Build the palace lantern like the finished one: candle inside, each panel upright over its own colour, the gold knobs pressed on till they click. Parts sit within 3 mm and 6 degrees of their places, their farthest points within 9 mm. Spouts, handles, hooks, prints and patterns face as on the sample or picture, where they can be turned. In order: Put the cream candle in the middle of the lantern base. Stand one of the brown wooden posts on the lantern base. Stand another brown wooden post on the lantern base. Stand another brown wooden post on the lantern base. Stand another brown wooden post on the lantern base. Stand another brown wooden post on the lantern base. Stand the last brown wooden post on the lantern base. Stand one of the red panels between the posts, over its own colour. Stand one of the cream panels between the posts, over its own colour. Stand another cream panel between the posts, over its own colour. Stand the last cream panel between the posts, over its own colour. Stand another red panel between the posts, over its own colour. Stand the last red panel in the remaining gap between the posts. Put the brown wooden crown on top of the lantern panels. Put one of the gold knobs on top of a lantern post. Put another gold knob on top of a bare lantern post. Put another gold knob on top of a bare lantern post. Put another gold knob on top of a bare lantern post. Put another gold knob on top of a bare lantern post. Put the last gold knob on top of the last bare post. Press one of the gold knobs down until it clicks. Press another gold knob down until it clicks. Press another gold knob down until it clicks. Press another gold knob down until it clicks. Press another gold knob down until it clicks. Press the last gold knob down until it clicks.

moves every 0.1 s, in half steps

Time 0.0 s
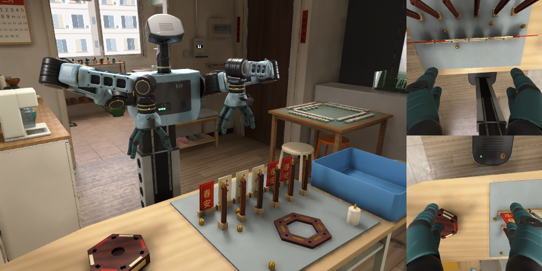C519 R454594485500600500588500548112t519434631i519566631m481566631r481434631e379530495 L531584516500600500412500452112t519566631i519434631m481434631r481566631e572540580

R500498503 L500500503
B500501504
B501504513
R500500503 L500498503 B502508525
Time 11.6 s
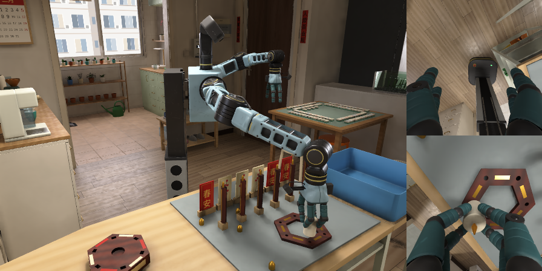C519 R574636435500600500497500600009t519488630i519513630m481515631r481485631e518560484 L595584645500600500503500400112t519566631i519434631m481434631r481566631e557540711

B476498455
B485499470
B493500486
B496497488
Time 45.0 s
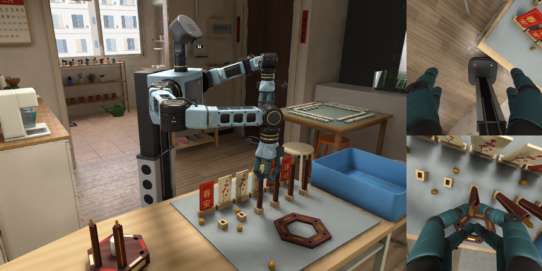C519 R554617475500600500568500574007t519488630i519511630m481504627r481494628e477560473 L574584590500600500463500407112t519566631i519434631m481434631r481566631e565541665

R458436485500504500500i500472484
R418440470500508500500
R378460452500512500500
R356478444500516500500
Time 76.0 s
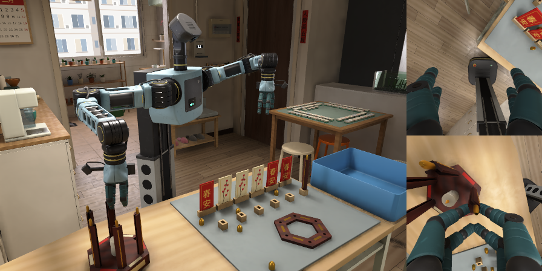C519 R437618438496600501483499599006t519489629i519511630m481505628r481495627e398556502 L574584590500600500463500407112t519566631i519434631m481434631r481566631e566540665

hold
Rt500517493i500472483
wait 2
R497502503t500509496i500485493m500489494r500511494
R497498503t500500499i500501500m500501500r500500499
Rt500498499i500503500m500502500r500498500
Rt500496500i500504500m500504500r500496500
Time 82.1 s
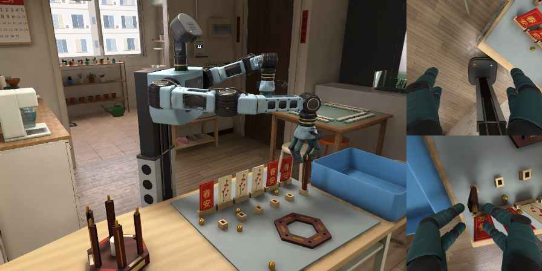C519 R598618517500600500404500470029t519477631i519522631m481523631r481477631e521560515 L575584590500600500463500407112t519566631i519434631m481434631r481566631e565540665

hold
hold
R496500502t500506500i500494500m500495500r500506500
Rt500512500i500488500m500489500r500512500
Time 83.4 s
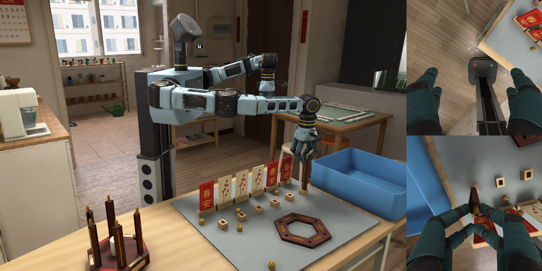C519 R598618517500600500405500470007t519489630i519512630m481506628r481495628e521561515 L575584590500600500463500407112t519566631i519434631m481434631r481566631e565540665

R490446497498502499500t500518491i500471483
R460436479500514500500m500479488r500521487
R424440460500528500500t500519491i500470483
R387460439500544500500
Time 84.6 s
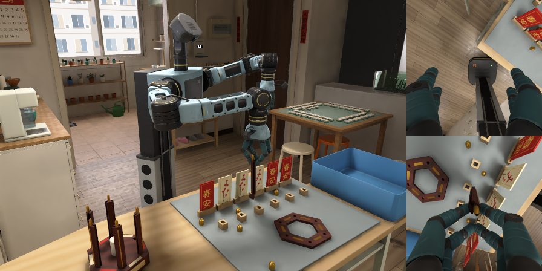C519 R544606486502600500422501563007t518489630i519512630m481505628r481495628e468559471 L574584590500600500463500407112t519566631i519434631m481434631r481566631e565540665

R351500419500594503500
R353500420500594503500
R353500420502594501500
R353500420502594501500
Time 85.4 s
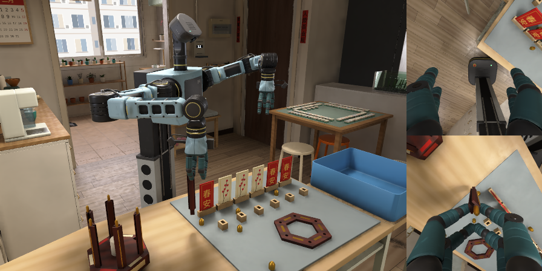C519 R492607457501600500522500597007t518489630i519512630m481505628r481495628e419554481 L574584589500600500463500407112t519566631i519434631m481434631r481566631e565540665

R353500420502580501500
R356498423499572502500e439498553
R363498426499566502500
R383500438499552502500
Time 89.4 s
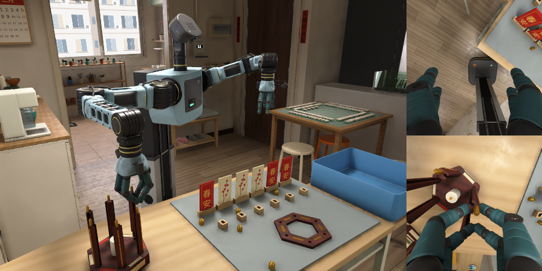C519 R451610432500600500577500564007t518489630i519512630m481505628r481495628e405553493 L574584589500600500463500407112t519566631i519434631m481434631r481566631e565540665

R500506503
R500508503
R500508503
R497510503
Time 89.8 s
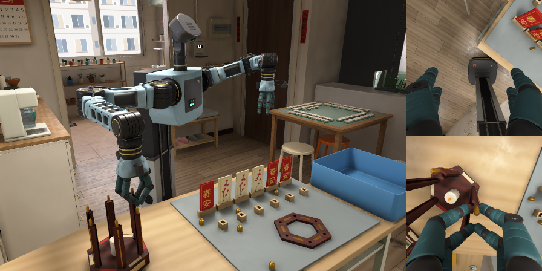C519 R451612432500600501577500564007t518489630i519512630m481505628r481495628e405553493 L574584589500600500463500407112t519566631i519434631m481434631r481566631e565540665

R497510503
R497508503
hold
hold
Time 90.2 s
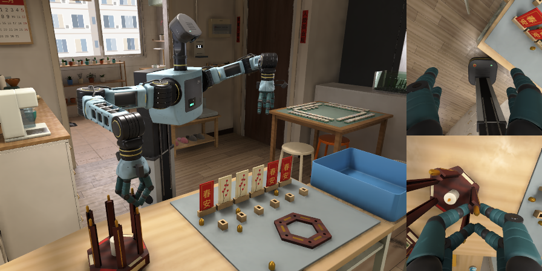C519 R451612432500600501577500564007t518489630i519512630m481505628r481495628e405553493 L574584590500600500463500407112t519566631i519434631m481434631r481566631e565540665

hold
R500496500
R499486502
R499484502
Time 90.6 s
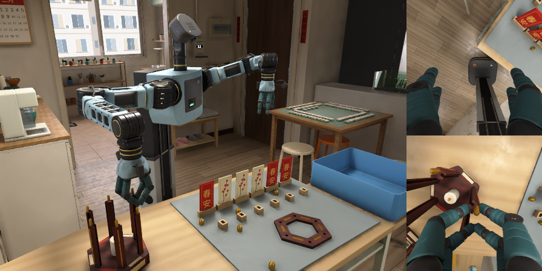C519 R451611432500600501577500564007t518489630i519512630m481505628r481495628e405553493 L574584589500600500463500407112t519566631i519434631m481434631r481566631e565540665

hold
hold
hold
hold
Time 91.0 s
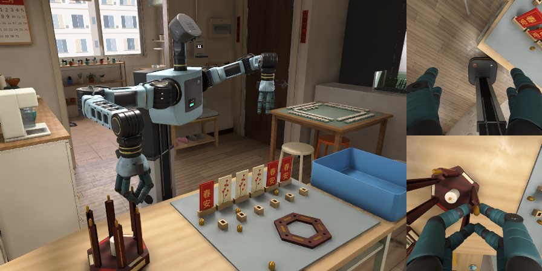C519 R451610432500600500577500564007t518489630i519512630m481505628r481495628e405553493 L574584590500600500463500407112t519566631i519434631m481434631r481566631e565540665

R499502502
R496506502
R497506503
R497506503
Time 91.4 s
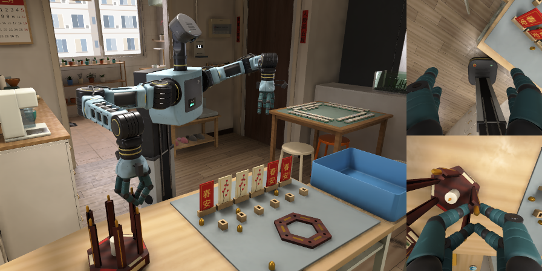C519 R451612432500600501577500564007t518489630i519512630m481505628r481495628e405553493 L574584589500600500463500407112t519566631i519434631m481434631r481566631e565540665

R499508504
R499512502
hold
R499504502
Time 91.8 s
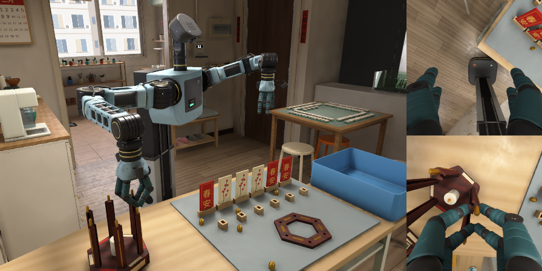C519 R451613432500600500577500564007t518489630i519512630m481505628r481495628e405553493 L574584590500600500463500407112t519566631i519434631m481434631r481566631e565540665

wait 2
R498506499
R498512496503500500500
R498516496
R498518499503500500500t500518492i500469481
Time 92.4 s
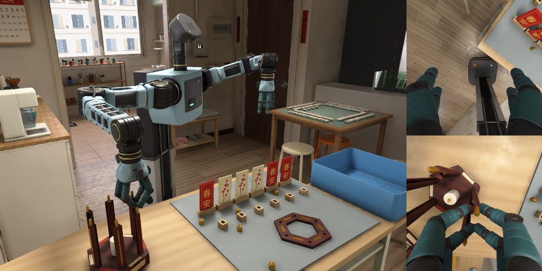C519 R451614431500600502577499564007t518489630i519512630m481505628r481495628e406553492 L574584590500600500463500407112t519566631i519434631m481434631r481566631e565540665

R497520500
R499522502
R499520502
R499518502
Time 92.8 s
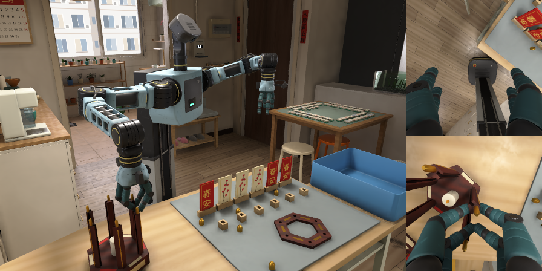C519 R451617431500600503577498563007t518489630i519512630m481505628r481495628e407553491 L574584590500600500463500407112t519566631i519434631m481434631r481566631e565540665

R499516502
hold
R499510502
hold
hold
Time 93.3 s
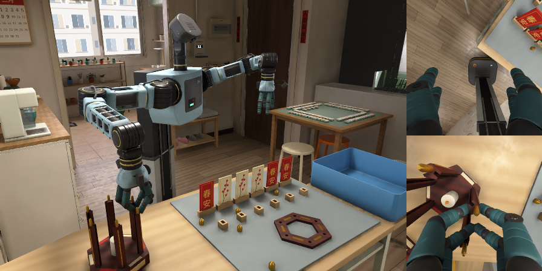C519 R451618431500600503577498563006t518489630i519511630m481505628r481495628e407553491 L574584590500600500463500407112t519566631i519434631m481434631r481566631e565540665

hold
R497502500t500509496i500484492m500489494r500511494
R497498500t500499500i500501500m500501500r500501500e496506505
Rt500498500i500502500m500502500r500498500e496506505
R499498502t500496500i500504500m500504500r500496500
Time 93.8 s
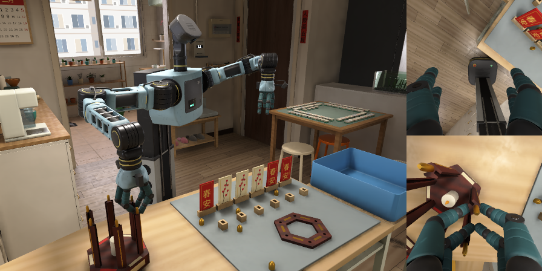C519 R451618431500600503577498564011t518487630i519514630m481508628r481493628e407554492 L574584589500600500463500407112t519566631i519434631m481434631r481566631e565540665

Rt500492500i500508500m500509501r500490501
Rt500491501i500510501m500511502r500488502
Rt500494501i500506501m500511502r500489502
Rm500508502r500492502
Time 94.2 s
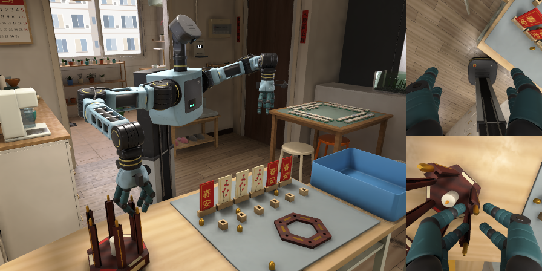C519 R451618431500600502577498564027t518479631i519522631m481518630r481482630e407554492 L574584590500600500462500407112t519566631i519434631m481434631r481566631e565540665

R500494503t500504500i500496500m500501501r500499501
R499468502t500505499i500492498m500493499r500507499
R502440507498498499500t500504500i500496500m500497500r500502500
R522416527497484497500t500507498i500490497m500490497r500510497
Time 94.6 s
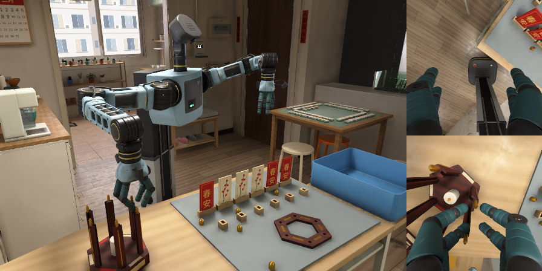C519 R451612431501600502577498564018t518483631i519516630m481516630r481484630e406553492 L574584589500600500463500407112t519566631i519434631m481434631r481566631e565540665

R550414553492466494500t500500501i500501501m500501501r500499501e488496514
R579442580489440488500m500502501r500498501e485504518
R598478598487420481500t500497501e483514520
R610506608488404477500e482520519
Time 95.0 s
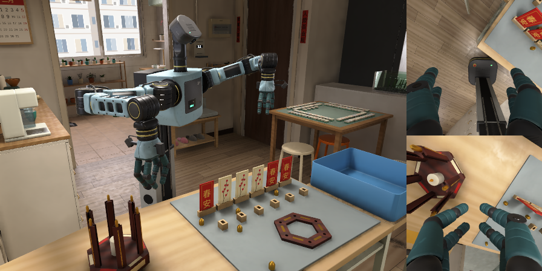C519 R466603444508600496548499588018t518483631i519517631m481516631r481484631e403553496 L574584590500600500463500407112t519566631i519434631m481434631r481566631e565541665

R613520611490396471500e492522509
R613524611495392469500e500526497
R613526611499392467500
R613526608503398471500
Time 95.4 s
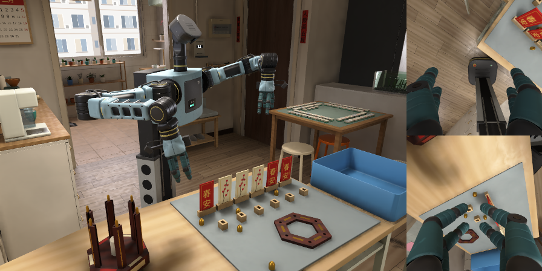C519 R486607463526597504485500599019t518483631i519517631m481517631r481483631e403557496 L574584589500600500463500407112t519566631i519434631m481434631r481566631e565540665

R608532604506408474500
R587542584507432480500
R561548562506456487500
R533536536504476493500
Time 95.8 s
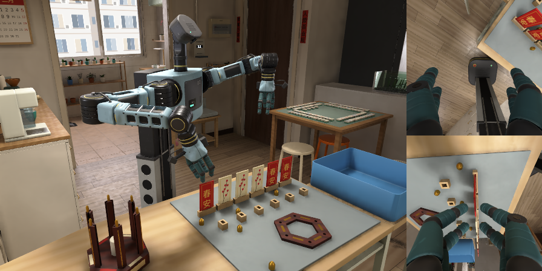C519 R501615477531593519449500586019t518483631i519517631m481517631r481483631e410558489 L575584589500600500463500407112t519566631i519434631m481434631r481566631e565540665

hold
hold
hold
hold
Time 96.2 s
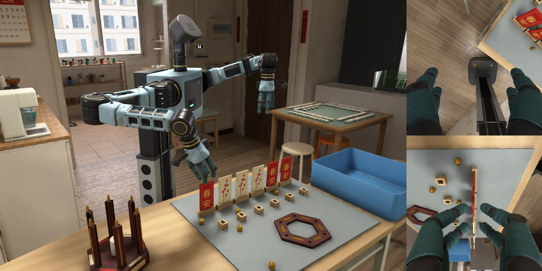C519 R502616478531593520446500584019t518483631i519517631m481517631r481483631e411558487 L574584590500600500463500407112t519566631i519434631m481434631r481566631e565540665

R499520502e502506501
R500540500e504506498
R500548500498502499500
R500542500
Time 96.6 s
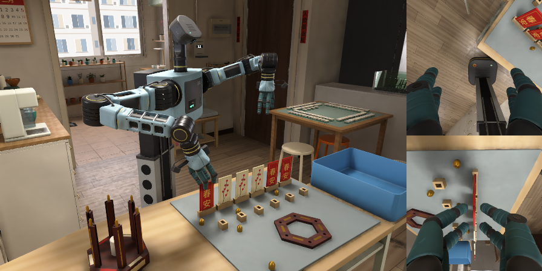C519 R502623478532593520447500585019t518483631i519517631m481517631r481483631e411559487 L574584589500600500463500407112t519566631i519434631m481434631r481566631e565541665

R499526502
R499510502500500500500
hold
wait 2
R499500504t500505500i500495500m500496500r500505500
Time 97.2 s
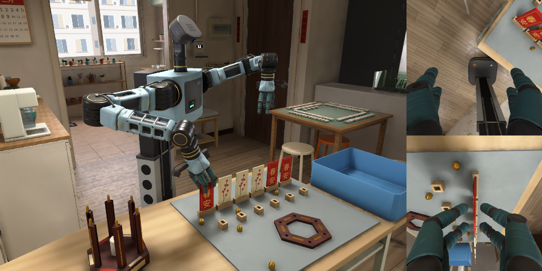C519 R502625477532593520447500585019t518483631i519517631m481517631r481483631e412559486 L574584589500600500463500407112t519566631i519434631m481434631r481566631e565541665

R499502504
Rt500505500i500495500m500495500
R499500502t500505500i500495500m500495500r500505500
Rt500505500i500495500m500495500r500505500
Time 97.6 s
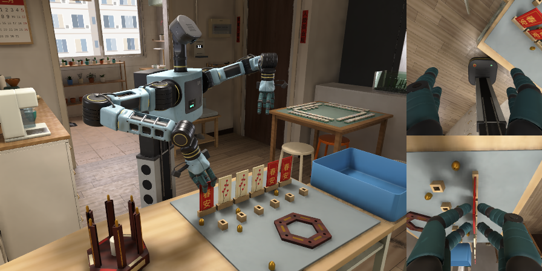C519 R502626478532593520447500585008t518488631i519512631m481512631r481488631e412559486 L574584589500600500463500407112t519566631i519434631m481434631r481566631e565541665

Rt500505500i500495500m500495500r500505500
Rt500505500i500495500m500495500r500505500
Rt500504500i500495500m500495500r500505500
Rt500503498i500495498m500496498r500504498
R500494503t500507496i500488494m500489494r500511494
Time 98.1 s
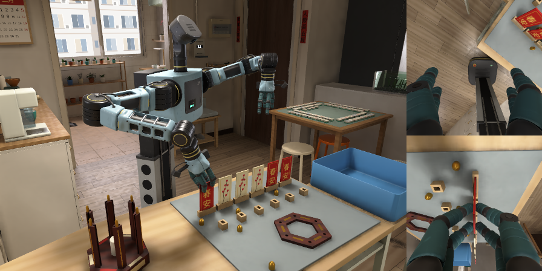C519 R502625478532593520447500585000t518493632i519509632m481508632r481492632e412559486 L574584590500600500463500407112t519566631i519434631m481434631r481566631e565541665

R499468502t500512493i500481489m500482489r500518489
R493434496m500482490r500518490
R468408473500506500500e474506525
R440398447500512500500e462510536
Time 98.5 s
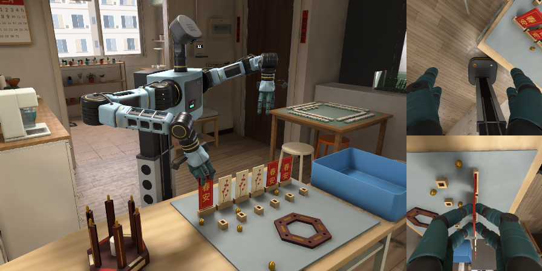C519 R500616476532593519448500585000t518494630i519507631m481507630r481493630e410559488 L575584589500600500462500407112t519566631i519434631m481434631r481566631e565541665

R414404419501520498500e460508542
R398416404500524500500e464508540
R392424396500528500500
R390428394500530500500
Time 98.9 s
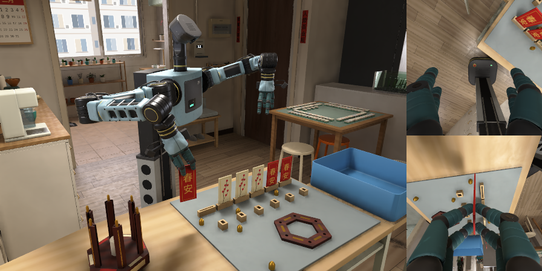C519 R484601460535592515460501592000t518494630i519507631m481507630r481493630e403560496 L574584590500600500463500407112t519566631i519434631m481434631r481566631e565540665

R390428394500532500500
R389426396500534500500e499494502
R389426396499534502500e508490488
R387428395500534503500e518484479 Le500500500
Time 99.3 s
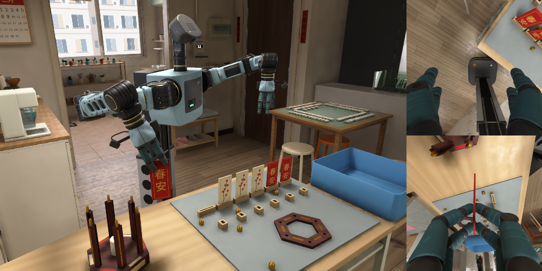C519 R465588441538592508479500598000t518494630i519507631m481507630r481493630e402559497 L574584590500600500463500407112t519566631i519434631m481434631r481566631e565540665

R389428396500534503500e526468469 Le500502500
R389430393499532502500e534454466
R389440393499530502500e547444456
R392456396499528502500e564450449
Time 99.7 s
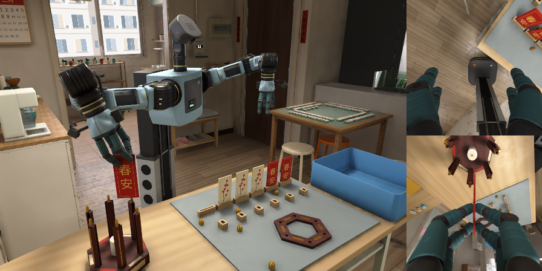C519 R445575421538592502498499600000t518494630i519507631m481507630r481493630e408552490 L574584589500600500462500407112t519566631i519434631m481434631r481566631e565540665

R417500419499522502500
R443540447
R469544474
R485524490496504502500
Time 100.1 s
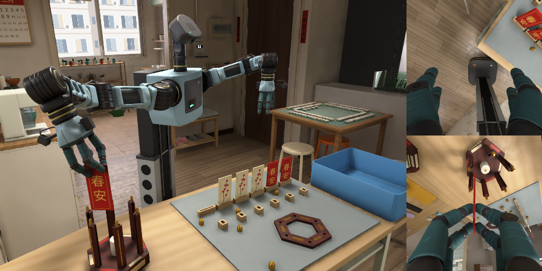C519 R434579409539592498507499600000t518494630i519507631m481507630r481493630e416549484 L574584589500600500463500407112t519566631i519434631m481434631r481566631e565540665

hold
hold
hold
R504500493
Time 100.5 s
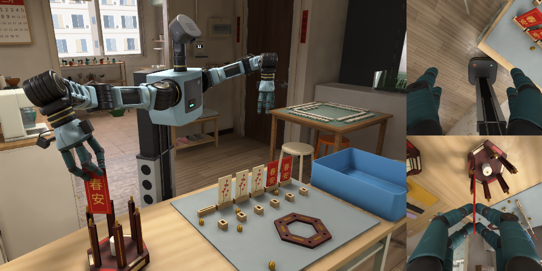C519 R433579409538592497508500600000t518494630i519507631m481507630r481493630e415549485 L574584590500600500463500407112t519566631i519434631m481434631r481566631e565540665

R510504485500502500500
R512510486
R506514492
R501518498
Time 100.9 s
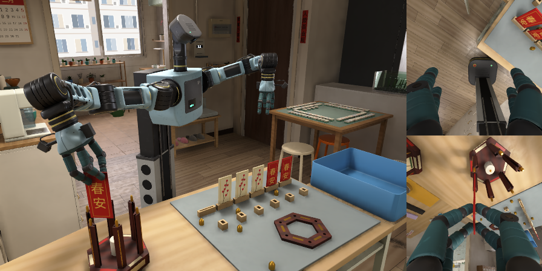C519 R435581406538592497509500600000t518494630i519507631m481507630r481493630e418549483 L575584589500600500463500407112t519566631i519434631m481434631r481566631e565540665

R499522502
R499524504
R499522504
R499518504
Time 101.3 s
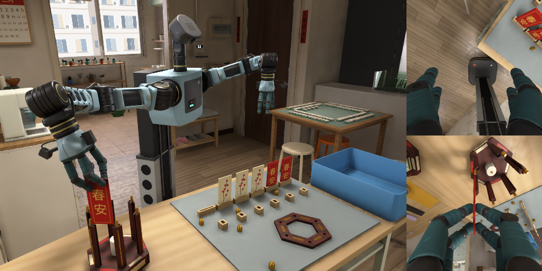C519 R435586406538592496509500600000t518494630i519507631m481507630r481493630e417551483 L574584590500600500463500407112t519566631i519434631m481434631r481566631e565540665

R499514504
hold
hold
hold
hold
